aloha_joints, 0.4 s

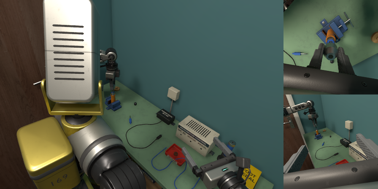R joints -4 42 38 123 -53 79 -49, 334 -255 299, 34 94 -7, 94 -33 10, 110. L joints 77 81 -70 108 -89 98 163, 379 398 157, 0 0 -100, 70 72 0, 30. Torso joints 400. Base. Camera -71 -407 766, 53 61 -59, 79 -62 6
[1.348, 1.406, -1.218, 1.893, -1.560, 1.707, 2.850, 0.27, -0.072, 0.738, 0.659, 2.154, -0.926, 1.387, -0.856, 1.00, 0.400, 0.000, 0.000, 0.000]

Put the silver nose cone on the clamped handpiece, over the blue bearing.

[1.306, 1.412, -1.238, 1.899, -1.586, 1.648, 2.846, 0.18, -0.071, 0.739, 0.658, 2.152, -0.926, 1.387, -0.856, 1.00, 0.400, 0.000, 0.000, 0.000]
